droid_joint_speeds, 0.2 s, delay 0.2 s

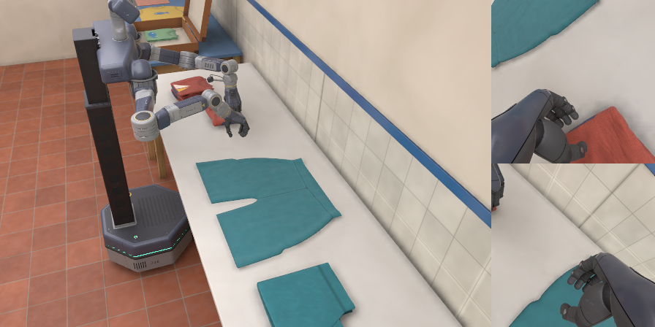R joints 94 90 -88 110 83 -56 12, 437 -383 163, 0 0 -100, 100 10 0, 31, tips 15 24 124, 21 70 125, 4 70 125, -13 70 122, -27 72 110. L joints -4 72 -67 58 70 -88 -34, 499 -69 84, 0 40 -92, 1 92 40, 37, tips 15 -21 124, 21 -73 126, 4 -72 126, -12 -73 121, -28 -75 109. Torso joints 542. Base. Camera -56 -1881 1226, 27 74 -62, 94 -33 1

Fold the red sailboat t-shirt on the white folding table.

[0.00, 0.00, 0.00, 0.00, 0.00, 0.00, 0.00, 0.67, 0.000, 0.000, 0.000, 0.000, 0.000, 0.000, 0.000, 0.000, 0.000, 0.000, 0.000, 0.000, 0.000, 0.000, 0.000, -0.32, 0.09, -0.10, -0.44, -0.07, -0.09, -0.04, 0.62, 0.000, 0.000, 0.000, 0.000, 0.000, 0.000, 0.000, 0.000, 0.000, 0.000, 0.000, 0.000, 0.000, 0.000, 0.000, 0.000, 0.000, 0.000, 0.00]
